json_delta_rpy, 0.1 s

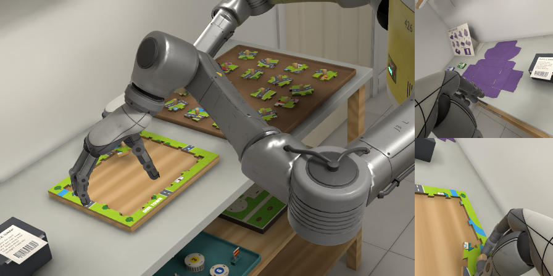R 730 -318 860, 2 0 -100, 100 -2 2, 0, tips 18 39 122, 19 64 124, 7 47 74, -11 45 66. L 694 223 1111, -1 0 -100, -97 -26 0, 104, tips 9 10 133, 25 -112 135, 6 -113 135, -11 -113 131. Base. Camera 570 1200 1764, -3 -85 -52, -99 9 -10

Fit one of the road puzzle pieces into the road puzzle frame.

{"right": {"position": {"x": 17.2, "y": 15.7, "z": -0.2}, "rotation": {"roll": 0.0, "pitch": -0.1, "yaw": 2.9}}}
